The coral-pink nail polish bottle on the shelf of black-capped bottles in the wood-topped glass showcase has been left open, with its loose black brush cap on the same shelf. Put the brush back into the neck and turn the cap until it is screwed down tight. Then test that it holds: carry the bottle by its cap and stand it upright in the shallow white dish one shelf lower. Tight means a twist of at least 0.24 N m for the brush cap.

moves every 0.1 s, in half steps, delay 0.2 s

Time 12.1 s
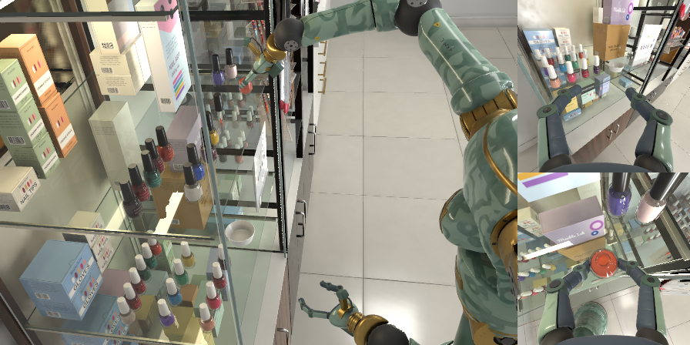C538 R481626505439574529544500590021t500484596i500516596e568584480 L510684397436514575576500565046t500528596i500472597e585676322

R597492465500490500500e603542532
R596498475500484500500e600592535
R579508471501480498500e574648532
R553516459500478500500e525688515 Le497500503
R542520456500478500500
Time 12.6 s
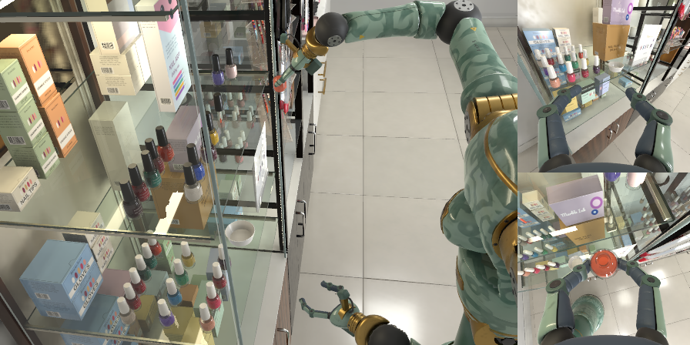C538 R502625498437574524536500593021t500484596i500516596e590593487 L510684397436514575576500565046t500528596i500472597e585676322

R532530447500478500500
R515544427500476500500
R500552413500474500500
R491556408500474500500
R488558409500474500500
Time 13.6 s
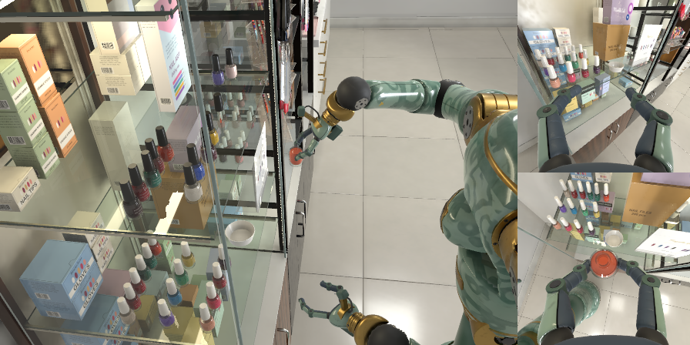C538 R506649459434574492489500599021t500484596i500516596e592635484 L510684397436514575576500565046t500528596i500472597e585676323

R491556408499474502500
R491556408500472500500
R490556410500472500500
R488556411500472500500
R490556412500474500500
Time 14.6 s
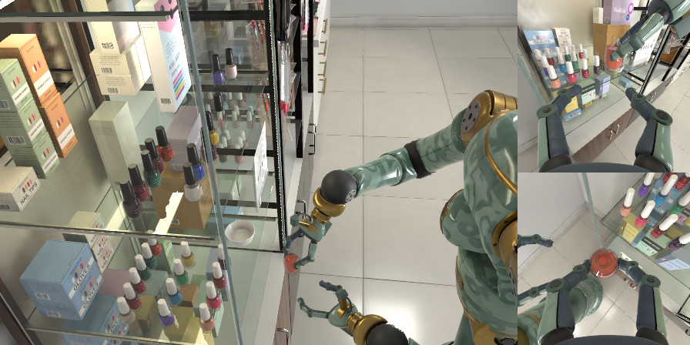C538 R500680412445574462443500582021t500484596i500516596e575660465 L509684397436514575576500565046t500528596i500472597e585676323

R502502499500498500500 L476500535
L474500534
L475498528
L481498522
L490498512
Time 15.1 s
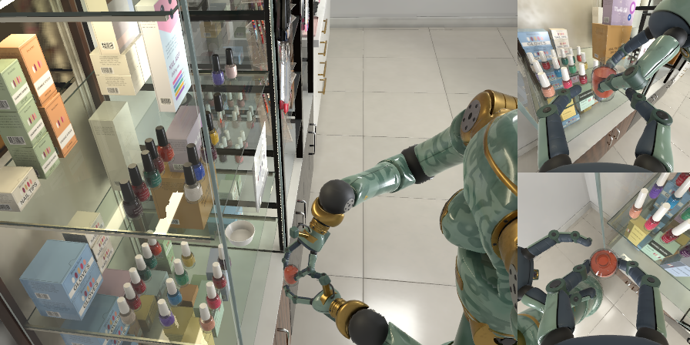C538 R500682409446574460441500580021t500484596i500516596e573662463 L502684405436514575576500565046t500528596i500472597e579678332

L499498504
hold
hold
hold
hold
hold
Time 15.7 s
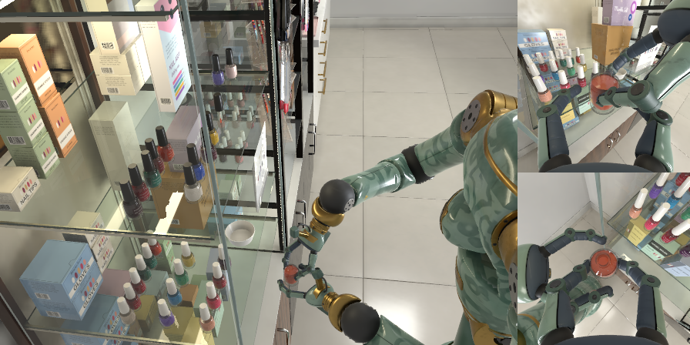C538 R500682409446574460441500580021t500484596i500516596e573662463 L500684408436514575576500565046t500528596i500472597e577678335

R501498498 L501500496
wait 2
Lt500499500i500501500
Lt500495500i500505500
hold
Lt500495500i500505500
Lt500495500i500505500
Lt500495500i500505500
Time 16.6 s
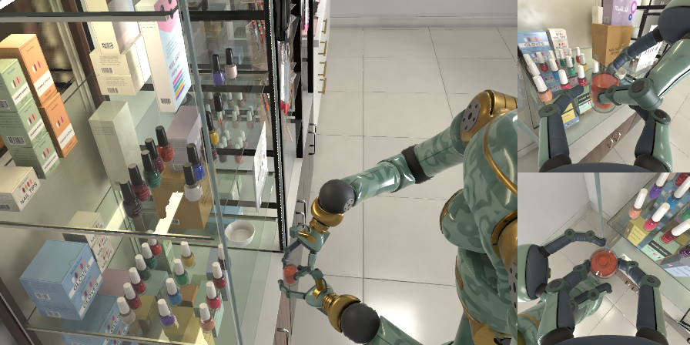C538 R500682409446574460441500580021t500484596i500516596e573662463 L500684408436514575576500565039t500525596i500475597e576678335

Lt500495500i500505500
Lt500495500i500506500
Lt500495500i500506500
Lt500500499i500506500
Lt500496499i500506498
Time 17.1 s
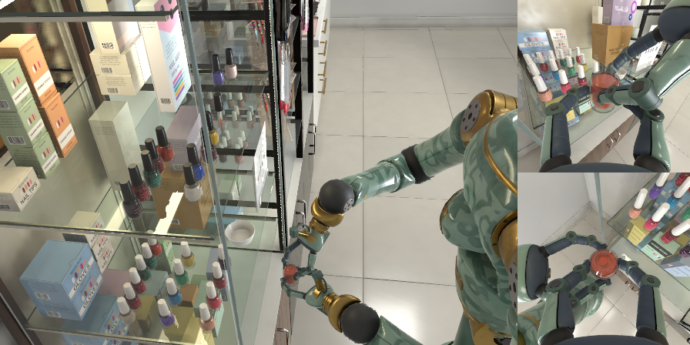C538 R500682409446574460441500580021t500484596i500516596e573662463 L500684408436514575576500565026t500518597i500482597e576678335

Lt500490497i500514495
Lt500484494i500520491
Lt500484494i500520491
Lt500484494i500521491
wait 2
Rt500510497i500487496
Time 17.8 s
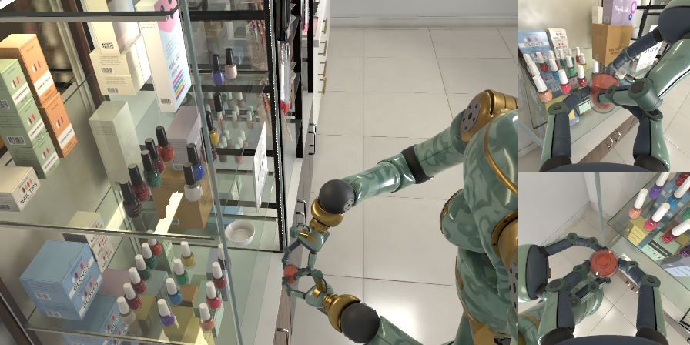C538 R500682409446574460441500580021t500484596i500516597e573662463 L500684408436514575576500565021t500516596i500484597e576678335

Rt500503499i500496499
Rt500499500i500501500
Rt500497500i500503500
Rt500495500i500505500
Rt500492500i500507500
Rt500495500i500505500
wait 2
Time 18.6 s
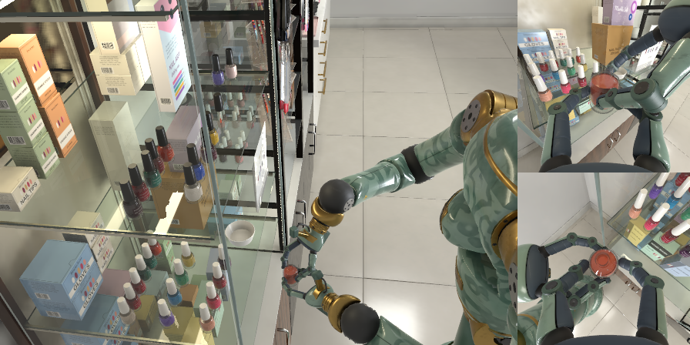C538 R500682409446574460441500580032t500478597i500521597e573662463 L500684408436514575576500565021t500516596i500484597e576678335

hold
R504496499
R509488505
R516478511
R525460515500502500500
R527444520500508500500
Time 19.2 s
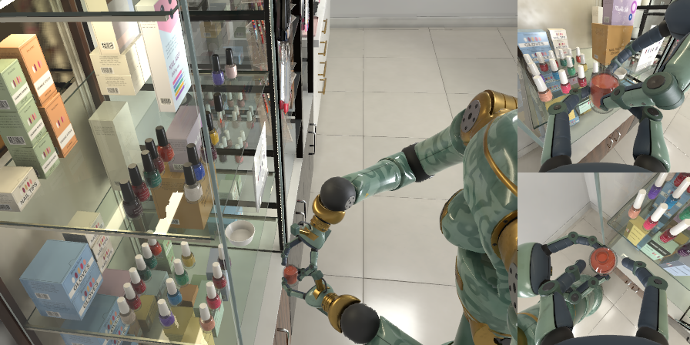C538 R501680410446574460441500581037t500476597i500524597e574661464 L500684408436514575576500565021t500516596i500484597e576678335

R513424520500518500500
R499410518500528500500
R491404518499534502500
R491406524501534502500e452484495
R493412540501532502500e458476503
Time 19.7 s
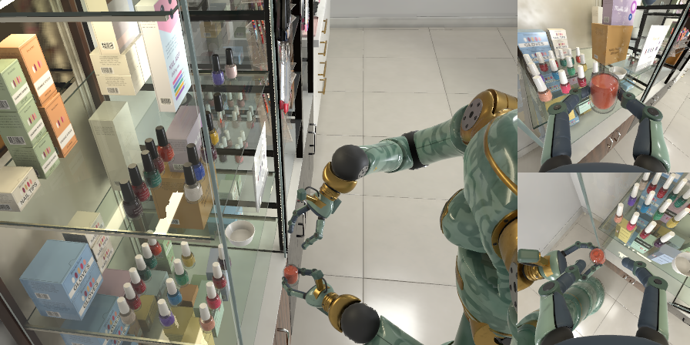C538 R504662416440574469454501589037t500476597i500524597e572657468 L500684408436514575576500565021t500516596i500484597e576678335

R497418553499530502500e469468514
R500424565500528500500
R501430571500528500500
R496436574499526502500 L502498499
R489442576499524502500e509446536
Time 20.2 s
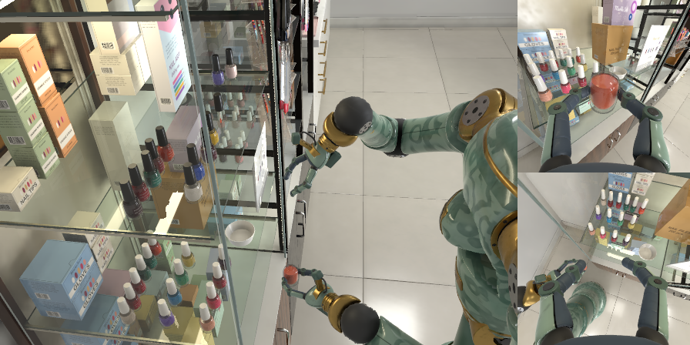C538 R502640430433573487481500598037t500476597i500524597e563649471 L500684408436514575576500565021t500516596i500484597e576679335

R478448579502522501500
R467454578502522501500
R460460576499520502500
R455462577499520502500
R455462577500520500500
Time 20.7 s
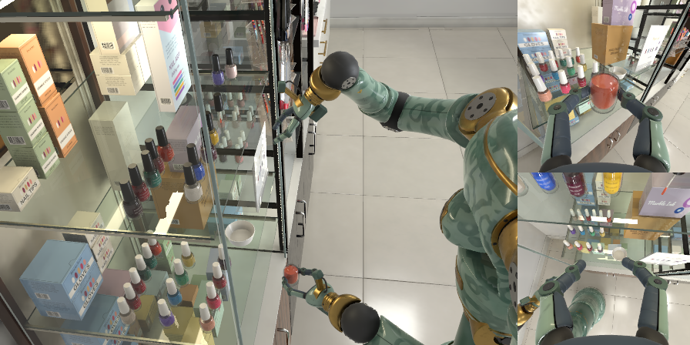C538 R495626452431573502503500600037t500476597i500524597e563637478 L500684408436514575576500565021t500516596i500484597e576678335

R456464573502518501500
R465470559501514502500
R476478539499510502500
R491488518500506500500
hold
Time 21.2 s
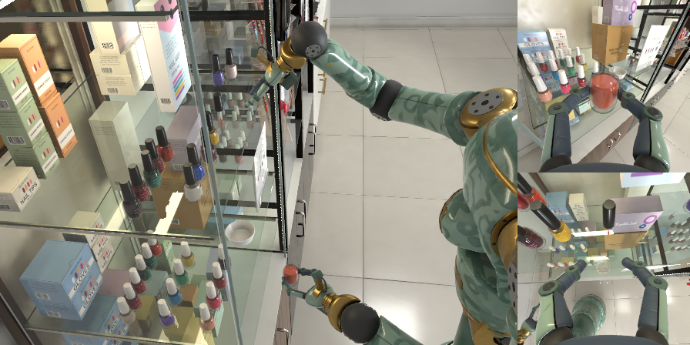C538 R484617471432572513519500598037t500476597i500524597e558630479 L500684408436514575576500565021t500516596i500484597e577678335

hold
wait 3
R504498495
hold
hold
R499498498
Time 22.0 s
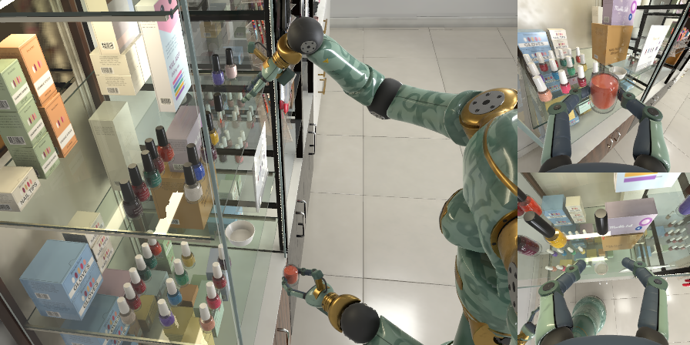C538 R483617473432572514520500598037t500476597i500524597e557629478 L500684408436514575576500565021t500516596i500484597e577678335

R488504499
R475512501
R459518505
R450522507
R453518505
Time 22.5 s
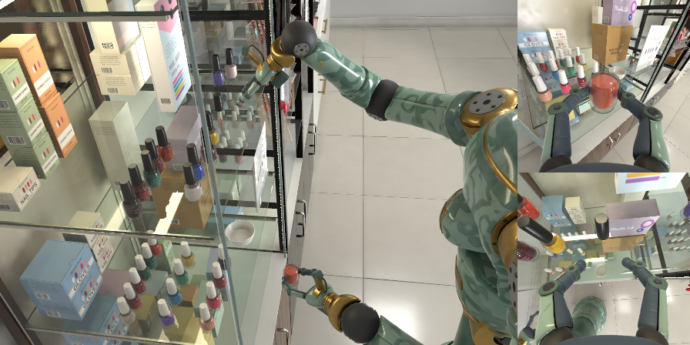C538 R479619473432572514520500598037t500476597i500524597e555629477 L500684408436514575576500565021t500516596i500484597e577678335

R463510504
R474504503
R483502501
hold
hold
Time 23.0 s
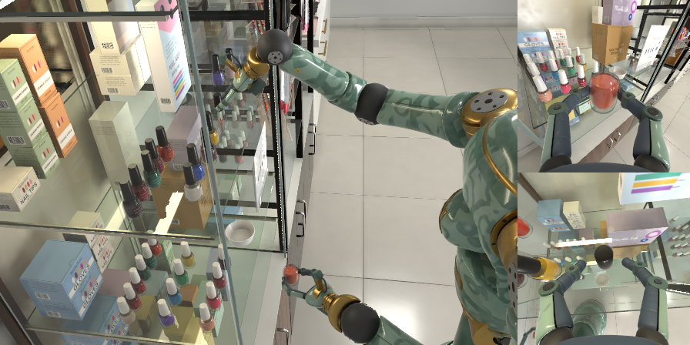C538 R468622475432572514520500598037t500476597i500524597e549628473 L500684408436514575576500565021t500516596i500484597e577678335

hold
Rt500505500i500495500
hold
Rt500506500i500495500
Rt500506500i500495500
Rt500506500i500495500
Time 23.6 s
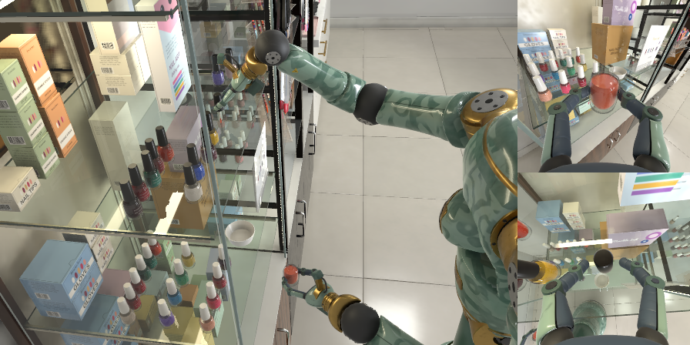C538 R467623475432572514520500598030t500480597i500520597e548628473 L500684408436514575576500565021t500516596i500484597e577678335

Rt500506500i500495500
Rt500506500i500495500
Rt500506500i500495500
Rt500503499i500496499
Rt500507497i500488496
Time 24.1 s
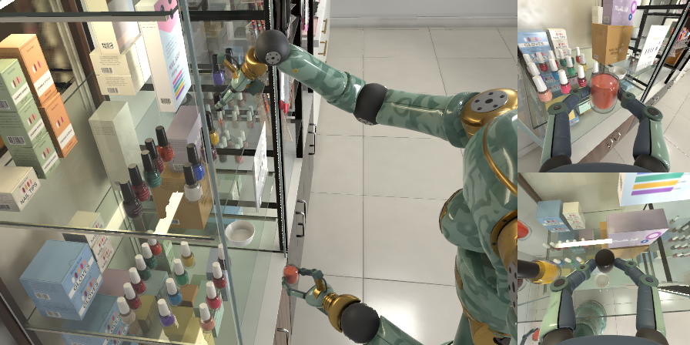C538 R467623475432572514520500598016t500488597i500515597e548628473 L500684408436514575576500565021t500516596i500484597e577678335

Rt500511494i500482491
Rt500513494i500480491
Rt500513494i500480491
hold
Lt500485495i500522490
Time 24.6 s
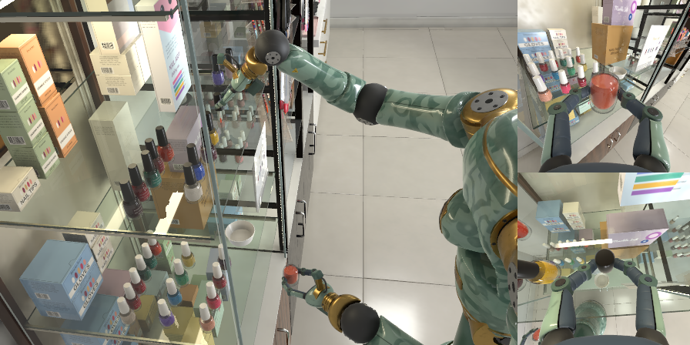C538 R467623475432572514520500598013t500489596i500513597e548628473 L500684408436514575576500565021t500516596i500484597e577678335

hold
hold
R505482495
R513470491500498500500e492490498
R541468479500486500500e514500510
R571476464500474500500e537512523
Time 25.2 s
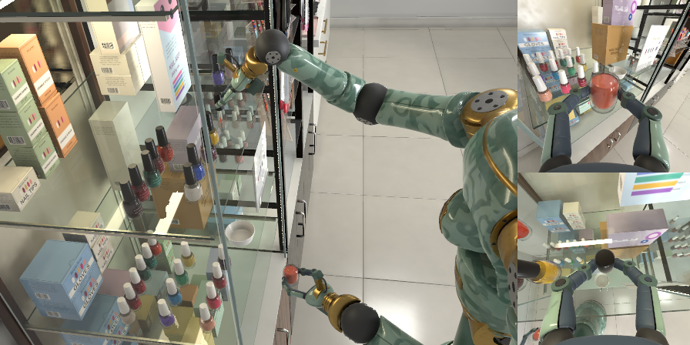C538 R468621475432572514520500598013t500489596i500513597e548628473 L500684408436514575576500565021t500516597i500484597e577678335

R587486456502466501500e554516530
R585498449500462500500e555520526
R571512441500462500500e547522518
R554526436500462500500e537526508
R534538431500462500500e525530499
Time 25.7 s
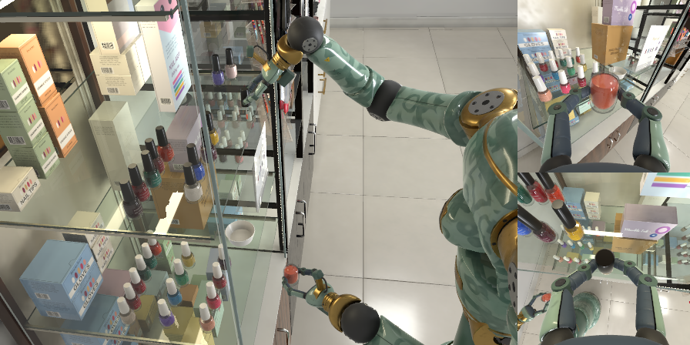C538 R485617466430572498497500600013t500489596i500513597e558630479 L500684408436514575576500565021t500516597i500484597e577678335

R523548426500460500500
R518552424500460500500
R516554423500462500500
R514554423500462500500
R514554423500462500500
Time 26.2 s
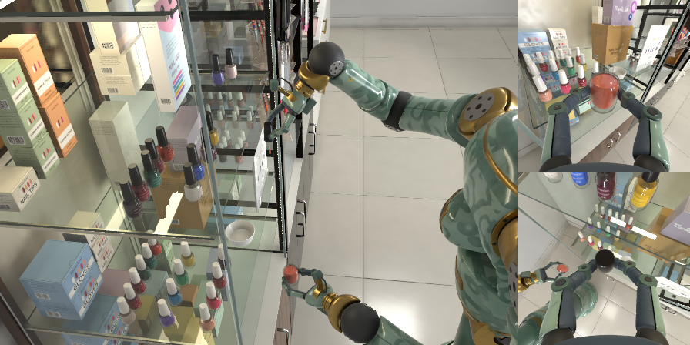C538 R494628448436572473461500592013t500489596i500513597e565638479 L500684408436514575576500565021t500516597i500484597e576678335

R514554423500462500500
R516554423500462500500e493536473
R516554423500462500500e490536470
R513554425500462500500e490534470
R510558430500466500500
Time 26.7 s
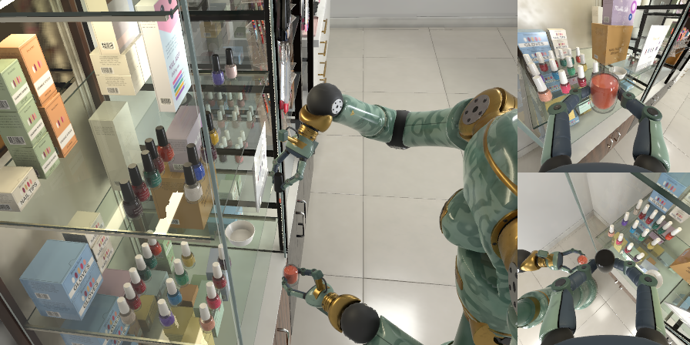C538 R498643428449572453432500573013t500489596i500513597e565647473 L500684408436514575576500565021t500516597i500484597e576678335

R507562440500472500500
R507554454500482500500
R504538470500490500500
R502518486
R502506494
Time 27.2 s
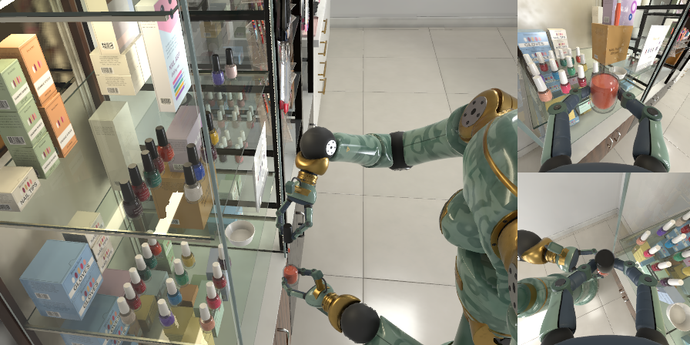C538 R500659411464572440414500551013t500489596i500513597e564655466 L500684408436514575576500565021t500516597i500484597e577678335

hold
hold
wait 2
R502498501
hold
hold
